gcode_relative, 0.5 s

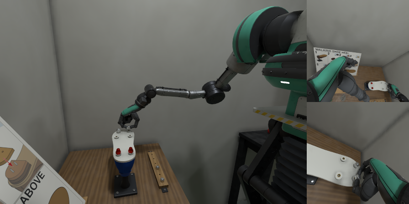R 471 -443 179, 0 0 -100, 95 -31 0, 5, tips 18 32 106, 18 60 108, 7 45 65, -10 42 57, -22 41 52. L 498 30 646, -4 -73 -68, -93 -22 29, 96, tips 15 12 123, 21 -106 124, 4 -106 125, -13 -107 122, -28 -104 102. Base. Camera 514 262 494, -23 -94 -24, -97 23 2

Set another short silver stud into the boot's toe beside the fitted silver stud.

T1 G91 G1 X0.8 Y0.4 Z-8.9 A-0.3 B0.4 C-1.6 S0.4
